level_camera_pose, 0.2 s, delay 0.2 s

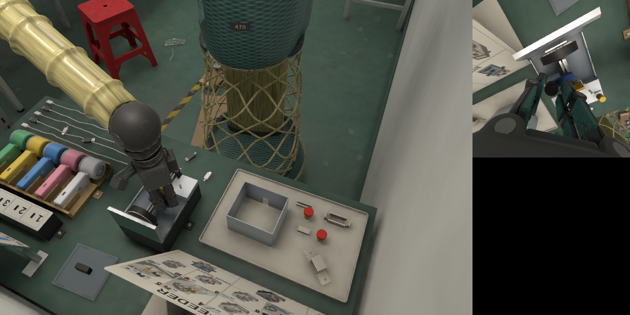R -190 669 407, 1 100 0, -39 1 92, 29. Base. Camera 815, -3 79 61, 100 4 0
R452667352501600500461501592029 B500500500

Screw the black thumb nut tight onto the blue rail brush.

R453667352500600500405500532030
